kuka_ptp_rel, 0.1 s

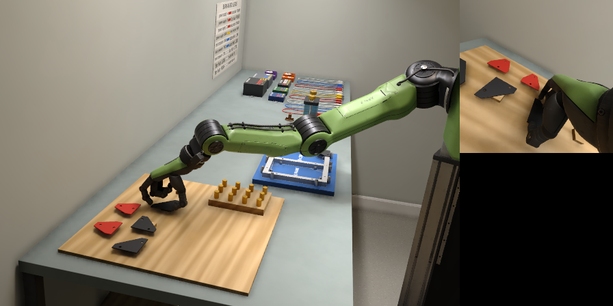R joints 53 36 42 -68 48, 631 -586 21, 12 5 -99, 36 -93 0, 35, tips 15 12 111, 15 82 112, 6 43 74, -10 40 66. Torso joints 646. Base. Camera 1400 165 592, -76 -55 -36, -61 79 7

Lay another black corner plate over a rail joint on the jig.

PTP_REL {A1 0.00, A2 -0.03, A3 -0.11, A4 0.11, A5 0.01}
GRIP(35.0)
